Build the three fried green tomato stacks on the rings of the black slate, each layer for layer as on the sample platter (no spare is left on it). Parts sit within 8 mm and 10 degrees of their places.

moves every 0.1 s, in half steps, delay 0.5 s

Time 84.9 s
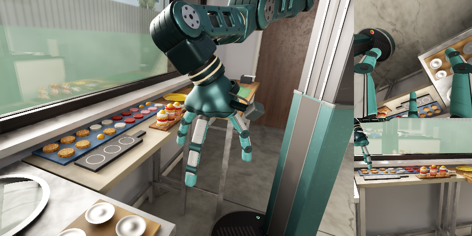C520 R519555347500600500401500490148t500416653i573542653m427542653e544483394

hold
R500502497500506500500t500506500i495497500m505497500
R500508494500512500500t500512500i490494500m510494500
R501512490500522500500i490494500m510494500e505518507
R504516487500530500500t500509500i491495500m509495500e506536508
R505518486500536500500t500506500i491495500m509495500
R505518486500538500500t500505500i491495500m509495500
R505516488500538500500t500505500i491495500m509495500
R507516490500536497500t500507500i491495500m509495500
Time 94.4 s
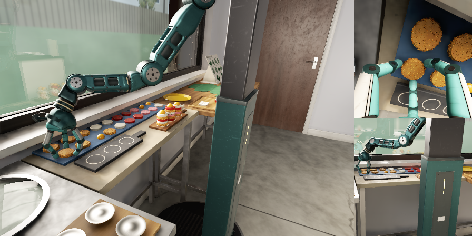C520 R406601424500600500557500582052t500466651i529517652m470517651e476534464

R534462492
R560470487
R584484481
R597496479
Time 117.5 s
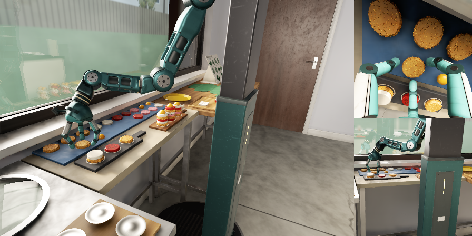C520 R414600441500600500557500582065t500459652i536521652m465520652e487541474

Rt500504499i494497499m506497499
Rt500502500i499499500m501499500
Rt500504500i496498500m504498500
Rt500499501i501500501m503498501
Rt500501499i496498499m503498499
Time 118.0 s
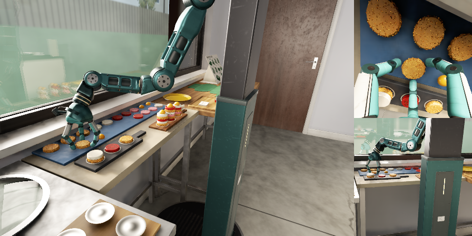C520 R414600441500600500557500582056t500464652i532518652m469518652e487541474

Rt500505498i492495497m507496497
Rm507496497
Rt500506499m507496498
R501490501i493496498
R506478500
R517466499500504500500
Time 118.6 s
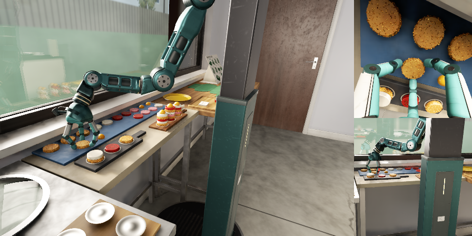C520 R414600441500600500557500582052t500465652i530517652m471517652e487541474

R534460495500506500500
R562466491500506500500
R587476487500506500500
R601486486501508499500
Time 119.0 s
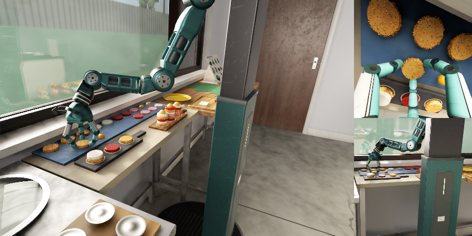C520 R414598441500600500557500582051t500466652i529517652m472516652e488541474

R598490486501508499500
R580502488
R559514491500502500500
R531524495500502500500
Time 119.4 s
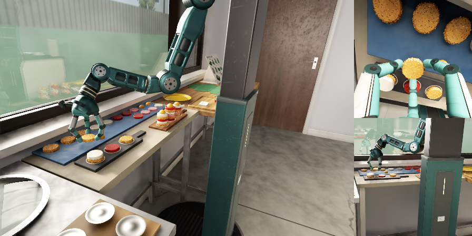C520 R425592439500600499560501580050t500466652i529517652m472516652e498545475

R513530498
R500528500
R499520499
hold
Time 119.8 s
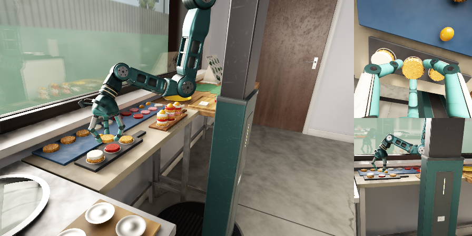C520 R442592437500600500563500577050t500466652i529517652m472516652e511548479

R500502500
hold
Ri494498499m507495498
Rt500504499i496498499m505496498
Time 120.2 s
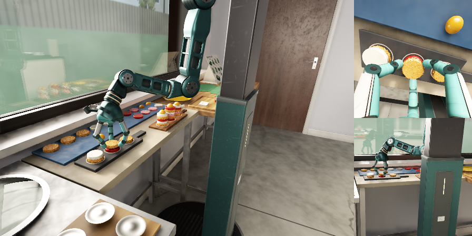C520 R444597437500600500564500577049t500467652i528516652m472516652e513548480

Rt500501500i499500500m502499500
R500500500500502500500t500499500i501500500m499500500
R500500500500504500500t500498500i501501500m499501500
Rt500498500i502501500m498501500
R500498500t500497500i502501500m498501500
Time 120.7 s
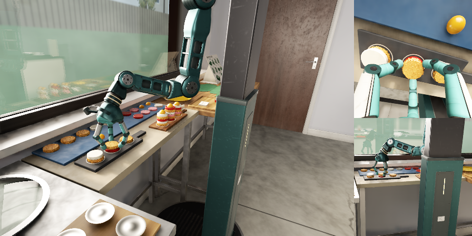C520 R444597437500600500564500577049t500467652i528516652m472516652e513548480

R500492503t500495500i505503500m495503500
R502476507500502500500t500495500m495503500
R501464517i504502500
R505464545500504500500
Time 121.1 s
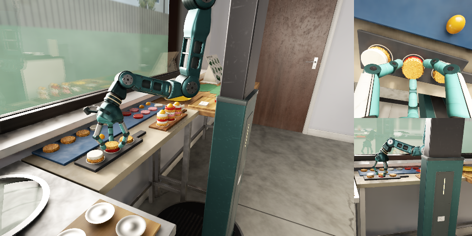C520 R444597437500600500565500576052t500465652i530517652m470517652e514548480

R510472576500508500500
R516486600500510500500
R515496610501510499500
R515502612501510499500
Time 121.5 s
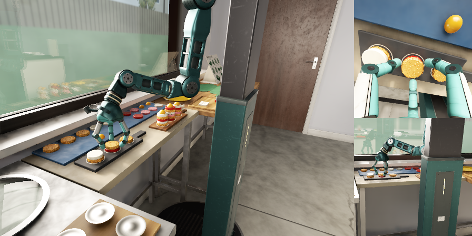C520 R444594437500600500566500575062t500460652i534520652m466520652e514548480

R513504611501510499500
R516504611503508500500
R515504610501508501500
R515504612501510501500
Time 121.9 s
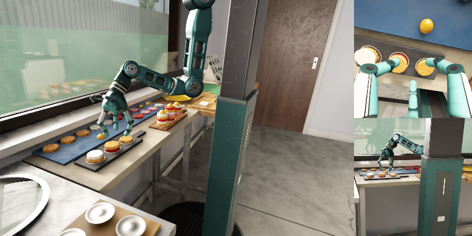C520 R446589453500600499570501572065t500459652i535520652m465520652e521548484

R515504612501510499500
R515502612501510499500
R513502611501510499500
R512504613503510500500
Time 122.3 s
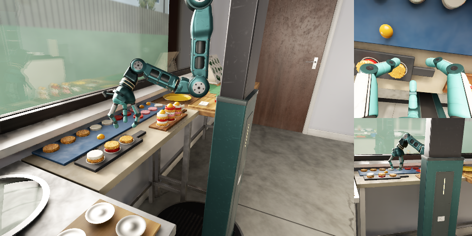C520 R450590476500600500574500567065t500459652i535520652m465520652e527548482

R513504614501510499500
R515502612501510499500
R515502612501510499500
R515506612501508499500
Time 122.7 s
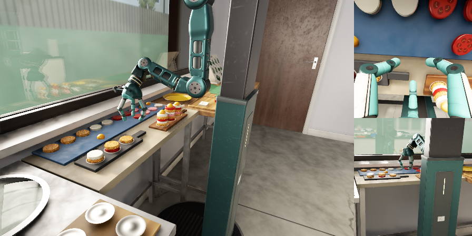C520 R453590499499600499579501562065t500459652i535520652m465520652e523548481

R515508610503508500500
R512512591503508500500
R508514569501506499500
R504510538
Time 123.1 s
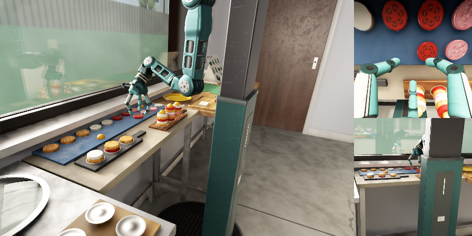C520 R456591522500600499583501556065t500459652i535520652m465520652e515548488

R501504514
hold
hold
hold
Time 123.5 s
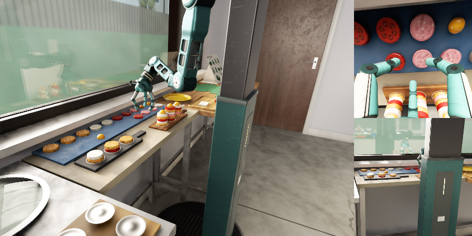C520 R459593543500600499586501551065t500459652i535520652m465520652e510546498

hold
R500516500
R499528499
R500532497
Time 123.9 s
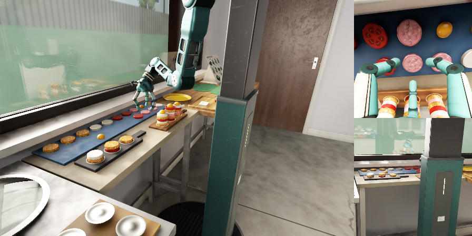C520 R460594546500600500586500551065t500459652i535520652m465520652e509546500

R500526500
hold
hold
R500500500
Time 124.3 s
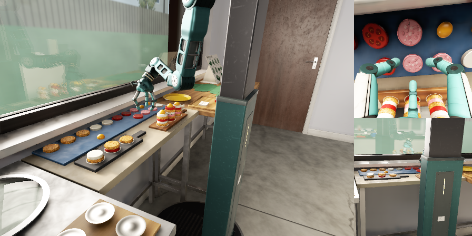C520 R460596546500600500586500551065t500459652i535520652m465520652e510546499

hold
Rt500502500i498499500m502499500
Rt500508500i493496500m507496500
Rt500512500i490494500m510494500
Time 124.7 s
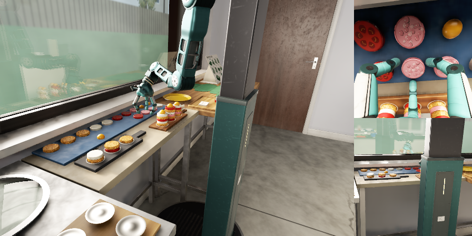C520 R460600546500600500586500551065t500459652i535520652m465520652e510546499

Rt500502500i497499500m503498500
Rt500504498i494496498m506496498
Rt500504498i493496498m506497498
R500498500t500507499i492495498m507496498
R499488499
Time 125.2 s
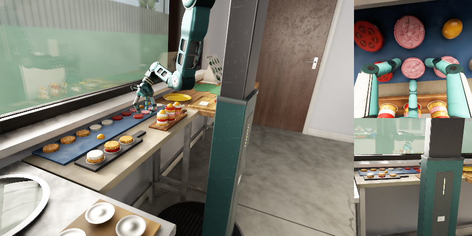C520 R460600546500600500586500551053t500466652i530518652m470517652e510546499

R497476495
R492466476500498500500
R485462454500494500500t500505498
R473470428500494500500
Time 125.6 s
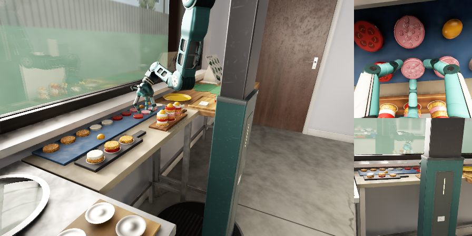C520 R460600546500600500586500551049t500467652i529517652m472516652e510546499

R465484404500494500500
R461494393500494500500
R461496390500494500500
R460494392499494501500
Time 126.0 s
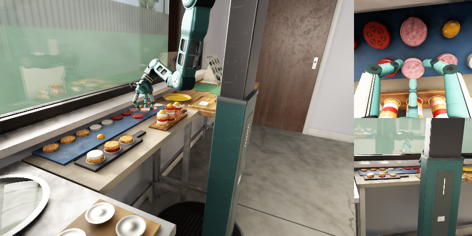C520 R458594541500600500585500552049t500467652i529516652m472516652e510546497

R461494393499494501500
R466496391499496501500
R473496390499496501500
R484496386499494501500
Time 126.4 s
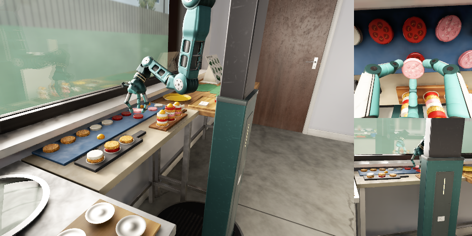C520 R450592521501600501583499556048t500467652i528516652m473516652e514548488

R498496385497494500500
R514496389497494500500
R528494391499494501500
R541496394499494501500
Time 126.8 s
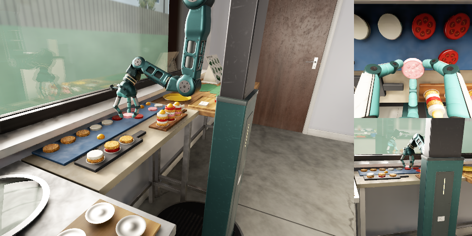C520 R443591498500600501581499559048t500467652i528516652m473516652e517548484

R545500398499494501500
R541508416
R530514436499498499500
R518524465499498499500
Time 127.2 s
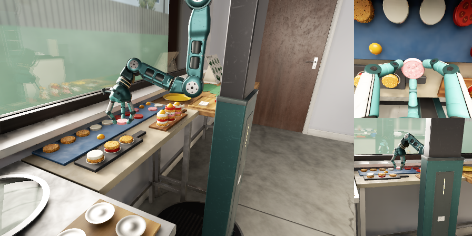C520 R444590475500600500578500562048t500467652i528516652m473516652e522548483

R506530487
R500526500
R500518500
R500510500
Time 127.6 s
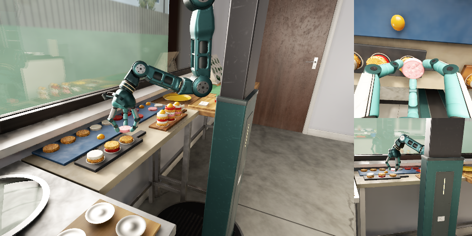C520 R452591458500600501577500564048t500467652i528516652m473516652e528548485

hold
hold
hold
Rt500503499i497498499m503498499
